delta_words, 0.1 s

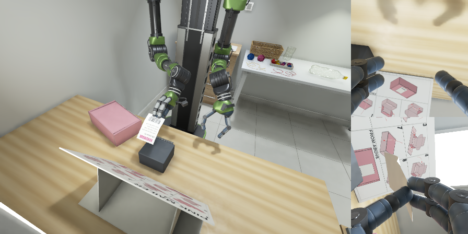R -43 420 504, -42 10 -90, -7 -99 -8, 0, tips 0 -5 142, 12 6 145, -12 6 144. L 201 498 512, -35 80 -48, 88 10 -47, 59, tips 0 39 145, 12 -37 147, -12 -37 147. Base. Camera 619, 5 64 77, 100 -7 0

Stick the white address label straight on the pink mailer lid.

R left 60 down 3 away 57 tipnear 1 cw 4 tipright 2t500519489i500480489m500482490 L left 55 up 2 away 25 tipaway 6 ccw 13 tipleft 22 open 7t500503500i500496500m500496500 B500500500
